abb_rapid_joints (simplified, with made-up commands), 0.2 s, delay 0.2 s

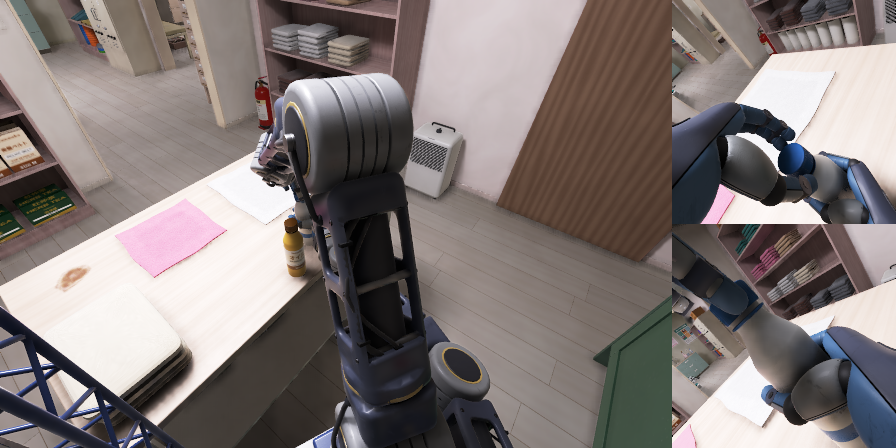R joints -58 108 105 47 -15 -9 -10, 278 709 817, -65 76 -6, 76 65 -1, 5, tips 12 28 102, 18 51 103, 4 41 97, -10 49 99. L joints 81 25 -8 105 57 21 -45, 292 691 899, 29 -2 -96, -7 -100 0, 39, tips 13 -14 104, 20 -65 105, 6 -65 105, -9 -34 55. Torso joints 400. Camera 97 76 1396, 32 65 -69, 90 -44 0
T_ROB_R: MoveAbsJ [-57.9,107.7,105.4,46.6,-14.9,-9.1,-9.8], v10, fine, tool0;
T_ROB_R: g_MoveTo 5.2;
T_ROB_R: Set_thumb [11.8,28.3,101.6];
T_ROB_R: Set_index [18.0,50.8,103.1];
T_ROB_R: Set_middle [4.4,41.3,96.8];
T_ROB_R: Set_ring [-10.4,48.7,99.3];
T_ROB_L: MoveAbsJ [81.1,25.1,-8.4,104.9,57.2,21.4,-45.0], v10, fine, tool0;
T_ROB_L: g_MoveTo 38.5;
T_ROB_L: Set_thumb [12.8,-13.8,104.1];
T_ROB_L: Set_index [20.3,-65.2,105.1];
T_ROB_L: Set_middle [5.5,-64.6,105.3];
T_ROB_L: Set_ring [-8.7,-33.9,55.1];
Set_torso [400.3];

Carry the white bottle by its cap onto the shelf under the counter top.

T_ROB_R: MoveAbsJ [-58.0,107.8,105.5,46.5,-14.9,-9.1,-9.8], v10, fine, tool0;
T_ROB_R: g_MoveTo 0.0;
T_ROB_R: Set_thumb [16.3,56.9,87.8];
T_ROB_R: Set_index [17.0,34.8,97.1];
T_ROB_R: Set_middle [3.4,41.3,96.8];
T_ROB_R: Set_ring [-10.3,46.8,98.8];
T_ROB_L: MoveAbsJ [82.3,25.1,-7.3,105.0,58.2,21.6,-47.0], v30, fine, tool0;
T_ROB_L: g_MoveTo 26.3;
T_ROB_L: Set_thumb [12.9,-18.5,104.1];
T_ROB_L: Set_index [20.3,-58.9,105.1];
T_ROB_L: Set_middle [5.5,-56.5,105.3];
T_ROB_L: Set_ring [-8.7,-33.9,55.2];
